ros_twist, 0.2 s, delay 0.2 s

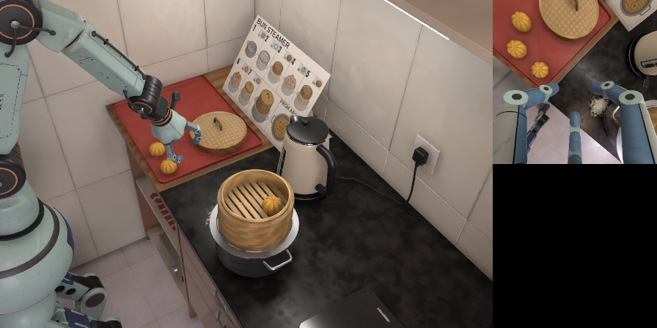R 432 -6 178, 37 12 -92, 26 -96 -3, 57, tips 0 -37 146, 32 18 147, -32 19 147. Base. Camera 38 -1018 1159, 36 61 -70, 86 -51 0

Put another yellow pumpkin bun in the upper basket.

twist: {linear: {x: 0.011, y: 0.129, z: -0.093}, angular: {x: -0.19, y: 0.48, z: 0.44}}
gripper: {position: 0.057}
thumb: {thumb_x: 0.000, thumb_y: 0.000, thumb_z: 0.000}
index: {index_x: 0.000, index_y: 0.000, index_z: 0.000}
middle: {middle_x: 0.000, middle_y: 0.000, middle_z: 0.000}
cmd_vel: {linear: {x: 0.000, y: 0.000}, angular: {z: 0.00}}
